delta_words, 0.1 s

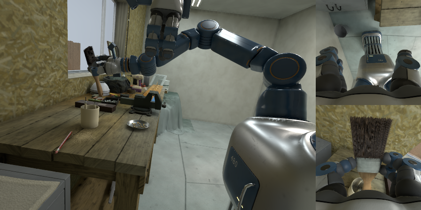R -256 38 674, -99 15 6, 0 -37 93, 45, tips 0 -34 108, 15 33 109, -15 33 109. L 5 -30 366, 0 100 0, 7 0 100, 115, tips 0 72 116, 15 -71 117, -15 -71 117. Camera 325, 3 24 97, 99 -13 0

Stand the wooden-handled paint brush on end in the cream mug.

R left 8 down 1 away 2 tipleft 1 close 15t500511495i500490497m500490497 L right 0
